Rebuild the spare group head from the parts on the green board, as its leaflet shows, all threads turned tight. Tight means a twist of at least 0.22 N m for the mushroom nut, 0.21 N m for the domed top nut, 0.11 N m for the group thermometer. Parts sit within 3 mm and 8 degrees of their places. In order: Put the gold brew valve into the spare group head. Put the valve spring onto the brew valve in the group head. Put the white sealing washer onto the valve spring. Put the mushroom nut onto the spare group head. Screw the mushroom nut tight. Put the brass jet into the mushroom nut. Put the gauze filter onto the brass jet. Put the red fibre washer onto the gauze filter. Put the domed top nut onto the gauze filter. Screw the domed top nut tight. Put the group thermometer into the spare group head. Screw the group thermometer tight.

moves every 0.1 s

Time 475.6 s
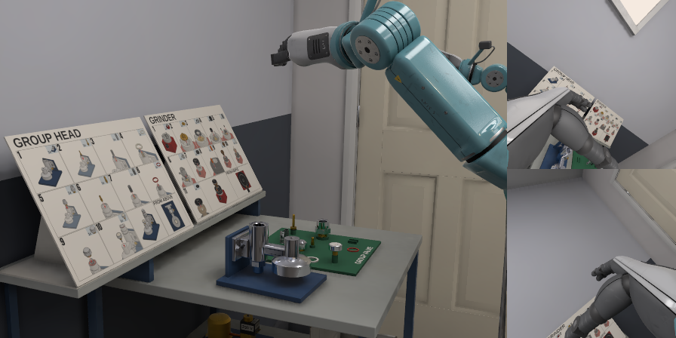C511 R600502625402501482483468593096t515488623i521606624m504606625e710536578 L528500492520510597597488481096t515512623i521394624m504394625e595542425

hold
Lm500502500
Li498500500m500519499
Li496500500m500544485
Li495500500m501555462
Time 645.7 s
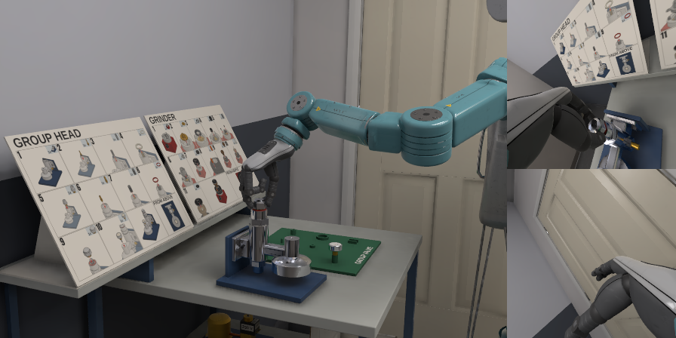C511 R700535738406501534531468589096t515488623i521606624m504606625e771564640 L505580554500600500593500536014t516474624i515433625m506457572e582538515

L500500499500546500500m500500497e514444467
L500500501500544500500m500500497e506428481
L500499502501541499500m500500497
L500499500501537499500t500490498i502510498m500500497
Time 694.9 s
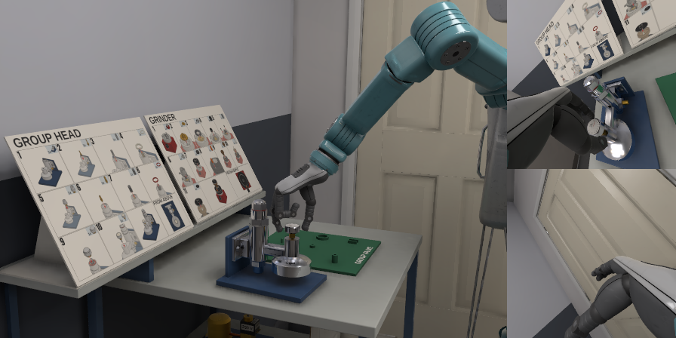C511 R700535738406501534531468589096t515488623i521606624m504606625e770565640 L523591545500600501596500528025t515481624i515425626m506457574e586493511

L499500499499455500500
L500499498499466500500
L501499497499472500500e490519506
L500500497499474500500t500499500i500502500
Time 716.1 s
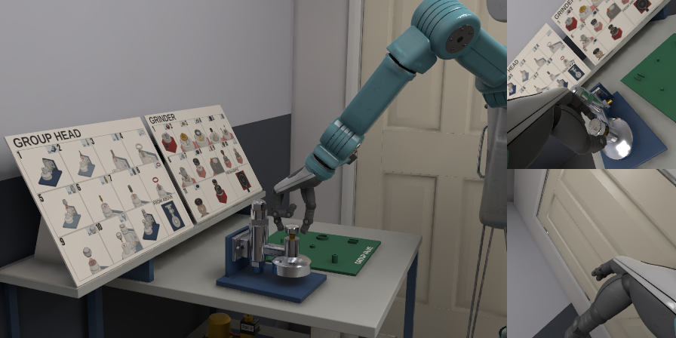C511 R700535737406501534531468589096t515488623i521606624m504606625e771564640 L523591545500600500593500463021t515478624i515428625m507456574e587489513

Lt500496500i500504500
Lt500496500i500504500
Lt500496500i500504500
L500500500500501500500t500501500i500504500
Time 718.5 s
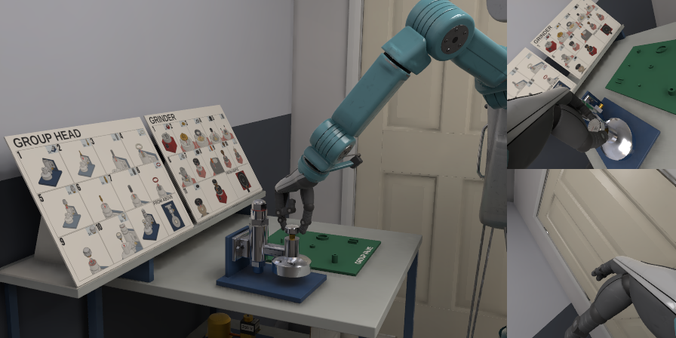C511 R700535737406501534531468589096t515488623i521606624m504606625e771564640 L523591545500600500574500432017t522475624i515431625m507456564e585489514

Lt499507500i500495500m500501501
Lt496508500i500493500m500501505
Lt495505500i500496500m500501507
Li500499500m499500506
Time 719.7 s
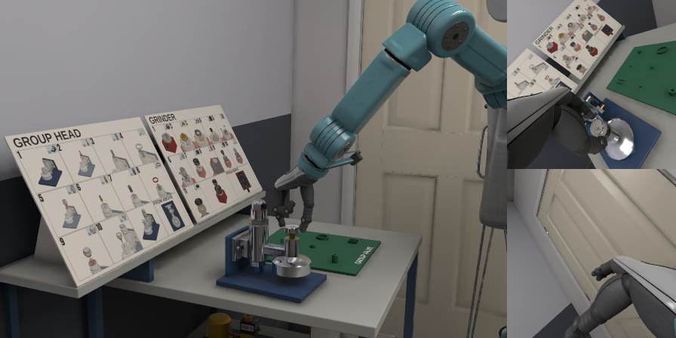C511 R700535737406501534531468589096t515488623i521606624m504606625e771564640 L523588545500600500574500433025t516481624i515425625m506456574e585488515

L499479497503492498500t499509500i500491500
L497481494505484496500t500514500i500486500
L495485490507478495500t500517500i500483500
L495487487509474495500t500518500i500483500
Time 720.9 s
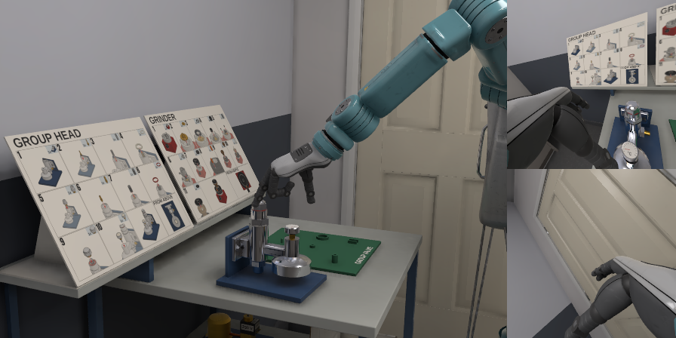C511 R700535737406501534531468589096t515488623i521606624m504606625e771564640 L517573530485591540594500534072t515512623i515395624m506456574e600484504

L497495488511473505500e524529473
L497495489510474505500
L498496492507477505500
L499497495505482505500
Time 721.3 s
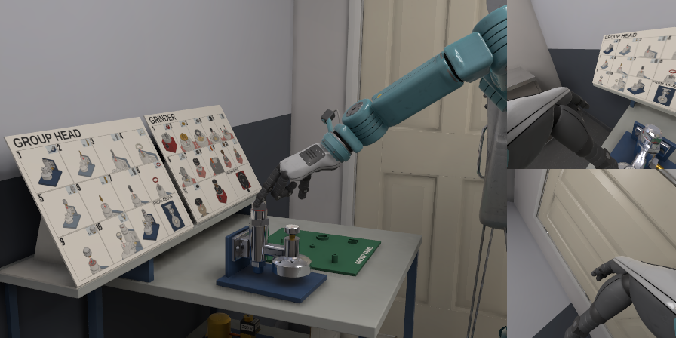C511 R700535737406501534531468589096t515488623i521606624m504606625e771564640 L515571527464583542576500564072t515512623i515395624m506456574e608495495

L499498497503490503500
hold
hold
hold
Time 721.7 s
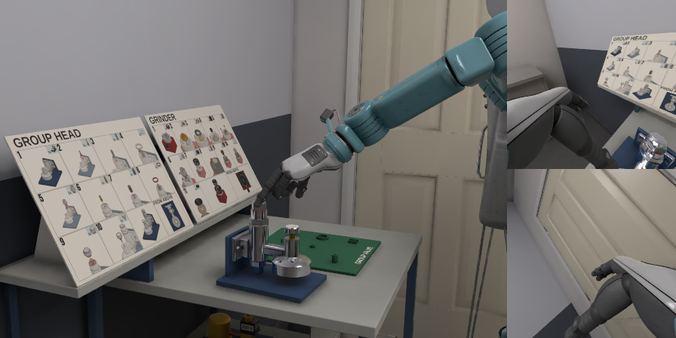C511 R700535737406501534531468589096t515488623i521606624m504606625e771564640 L515571526461582542573500569072t515512623i515395624m506456574e608497494

hold
hold
hold
hold
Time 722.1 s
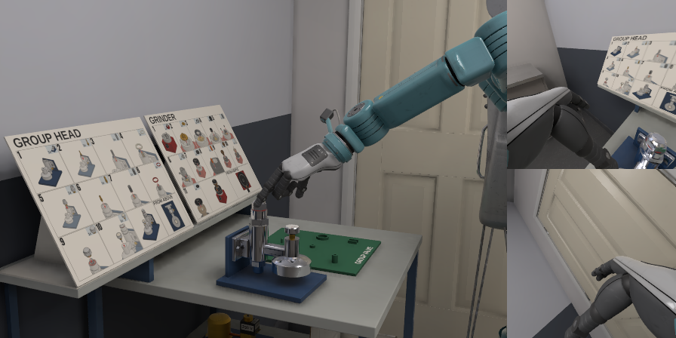C511 R700535737406501534531468589096t515488623i521606624m504606625e771564640 L515571526461582542573500569072t515512623i515395624m506456574e608497494

hold
hold
hold
hold
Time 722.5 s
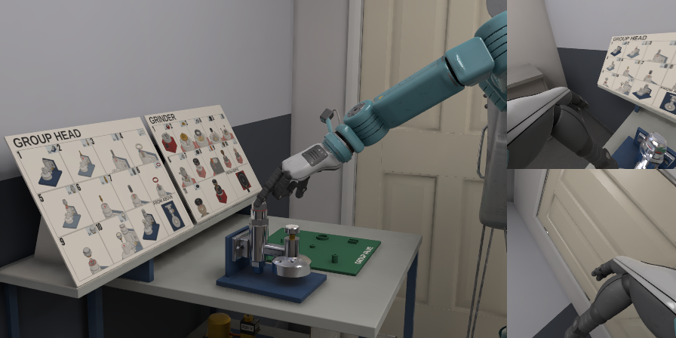C511 R700535737406501534531468589096t515488623i521606624m504606625e771564640 L515571526461582542573500569072t515512623i515395624m506456574e608497494

hold
hold
hold
hold
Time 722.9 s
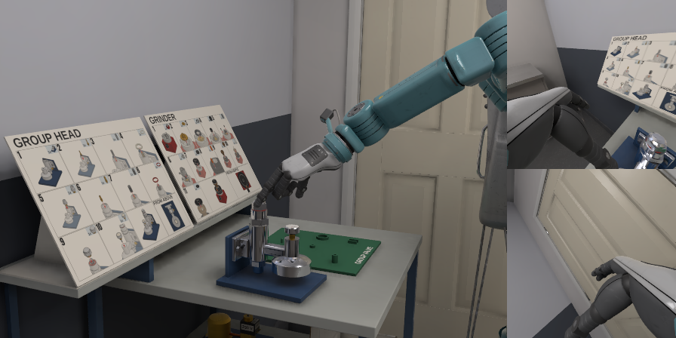C511 R700535737406501534531468589096t515488623i521606624m504606625e771564640 L515571526461582542573500569072t515512623i515395624m506456574e608497494

hold
hold
hold
hold
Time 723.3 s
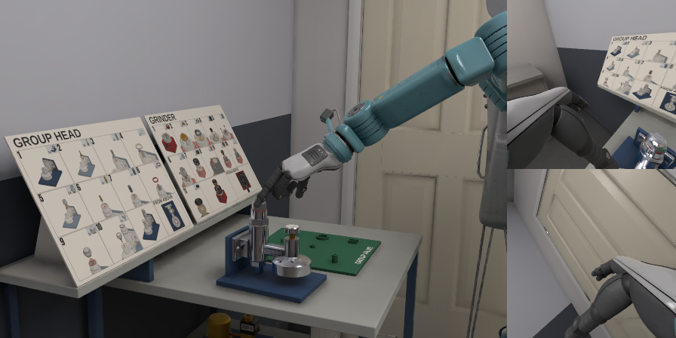C511 R700535737406501534531468589096t515488623i521606624m504606625e771564640 L515571526461582542573500569072t515512623i515395624m506456574e608497494

hold
hold
hold
hold
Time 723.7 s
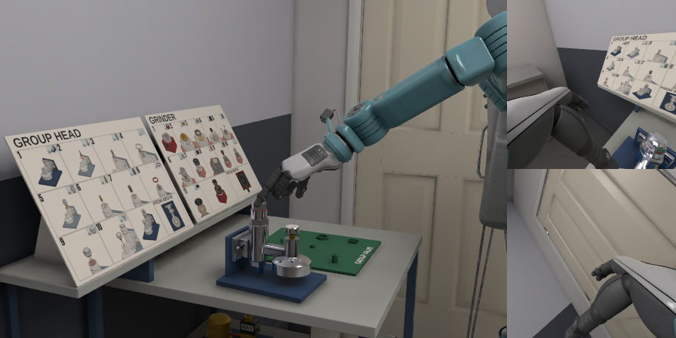C511 R700535737406501534531468589096t515488623i521606624m504606625e771564640 L515571526461582542573500569072t515512623i515395624m506456574e608497494

hold
hold
hold
hold
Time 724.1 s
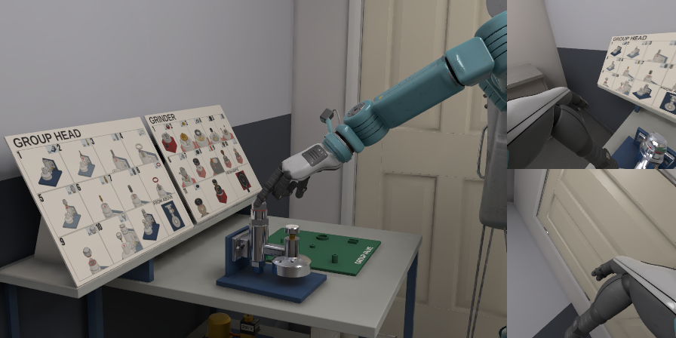C511 R700535737406501534531468589096t515488623i521606624m504606625e771564640 L515571526461582542573500569072t515512623i515395624m506456574e608497494

hold
hold
hold
hold
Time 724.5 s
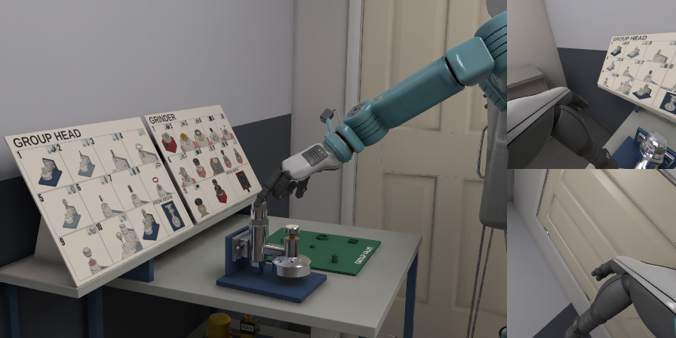C511 R700535737406501534531468589096t515488623i521606624m504606625e771564640 L515571526461582542573500569072t515512623i515395624m506456574e608497494

hold
hold
hold
hold
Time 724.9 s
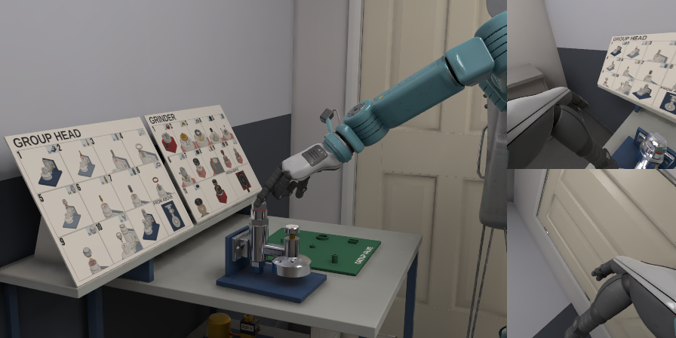C511 R700535737406501534531468589096t515488623i521606624m504606625e771564640 L515571526461582542573500569072t515512623i515395624m506456574e608497494

hold
hold
hold
hold
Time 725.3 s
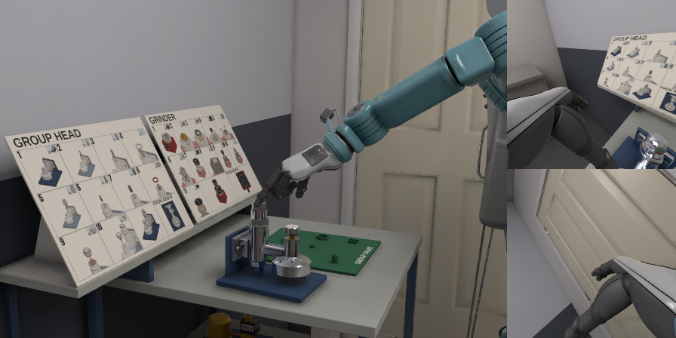C511 R700535737406501534531468589096t515488623i521606624m504606625e771564640 L515571526461582542573500569072t515512623i515395624m506456574e608497494

hold
hold
hold
hold
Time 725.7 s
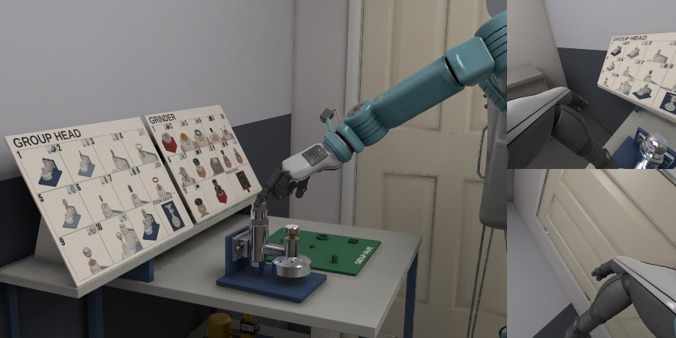C511 R700535737406501534531468589096t515488623i521606624m504606625e771564640 L515571526461582542573500569072t515512623i515395624m506456574e608497494

hold
hold
hold
hold
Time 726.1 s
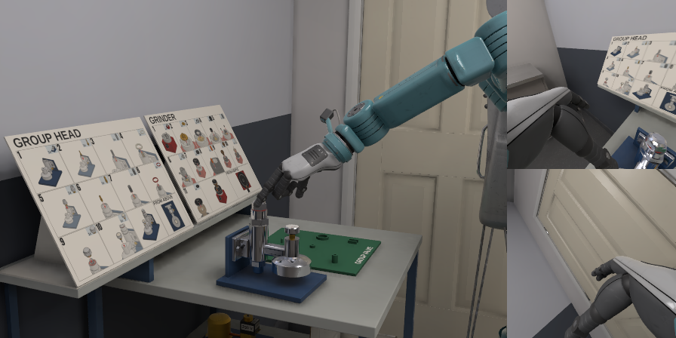C511 R700535737406501534531468589096t515488623i521606624m504606625e771564640 L515571526461582542573500569072t515512623i515395624m506456574e608497494

done
